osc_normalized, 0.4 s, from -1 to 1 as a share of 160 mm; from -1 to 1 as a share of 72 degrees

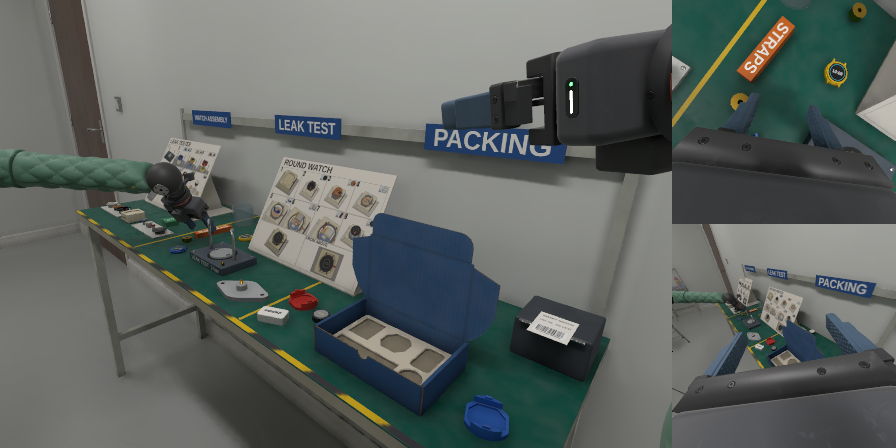R 581 -452 436, 58 81 -11, 81 -56 15, 110. L 784 499 61, 54 21 -82, 37 -93 0, 67. Base. Camera 255 -556 438, 69 65 -31, 68 -73 1

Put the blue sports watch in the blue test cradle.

[-0.005, 0.001, 0.002, 0.000, 0.000, 0.000, -1.00, -0.316, 0.026, 0.003, 0.031, -0.066, 0.024, -0.09, 0.000, 0.000, 0.000]
